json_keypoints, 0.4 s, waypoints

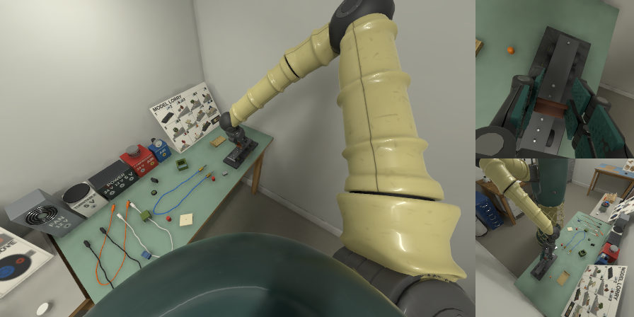R 781 -191 870, 34 -34 -88, -69 -72 1, 37. Base. Camera 126 -18 1488, 64 -15 -75, -23 -97 0
{"arm": {"points": [739.8, -150.5, 975.1, 800.8, -170.1, 869.7, 761.4, -211.5, 870.1]}, "base": [0.0, 0.0, 0.000]}

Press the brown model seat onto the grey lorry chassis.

{"arm": {"points": [741.1, -146.1, 958.6, 796.6, -173.6, 853.1, 761.4, -205.4, 853.5]}}
